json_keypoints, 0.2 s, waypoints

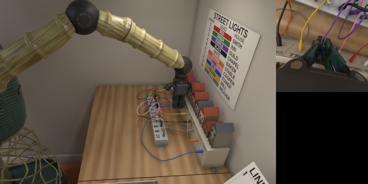R 953 -215 84, 2 1 -100, 25 97 1, 10. Base. Camera 483 -939 718, 27 79 -55, 95 -32 1
{"arm": {"points": [950.5, -216.0, 203.9, 949.3, -229.3, 83.7, 956.7, -200.6, 84.2]}, "base": [0.0, 0.0, 0.000]}

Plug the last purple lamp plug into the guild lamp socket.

{"arm": {"points": [950.3, -216.1, 203.6, 948.6, -234.0, 83.4, 958.0, -196.3, 84.0]}, "base": [0.1, 0.1, 0.000]}
